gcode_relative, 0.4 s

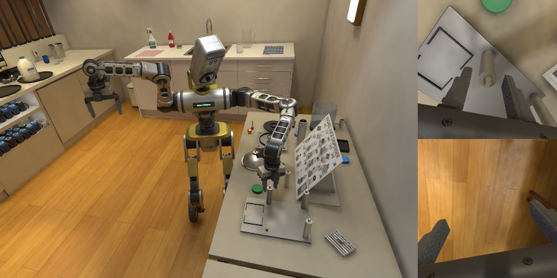R 345 -429 461, 0 0 -100, -10 100 0, 110. L 532 286 120, 0 0 -100, -26 97 0, 42. Base. Camera 1343 65 941, -83 -4 -55, 1 100 -8

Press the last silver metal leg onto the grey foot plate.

T2 G91 G1 X-22.5 Y31.6 Z48.1 A-1.3 B3.8 C11.6 S42.0
